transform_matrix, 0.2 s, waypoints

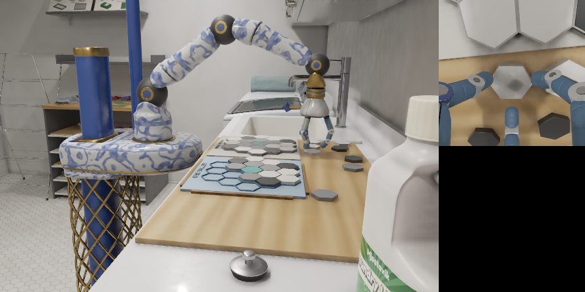R 626 -50 49, 0 0 -100, 58 81 0, 50, tips 0 -33 147, 29 17 147, -29 16 147. Base. Camera 529 -1258 328, -17 96 -24, 98 18 0
matrix: -0.814 0.581 0.001 0.626 0.581 0.814 0.001 -0.050 0.000 0.002 -1.000 0.049; gripper: 0.050; thumb: 0.000 -0.033 0.147; index: 0.029 0.017 0.147; middle: -0.029 0.016 0.147
base: 0.000 0.000 0.000

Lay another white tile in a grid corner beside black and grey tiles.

matrix: -0.813 0.582 0.010 0.626 0.582 0.813 0.003 -0.050 -0.006 0.008 -1.000 0.049
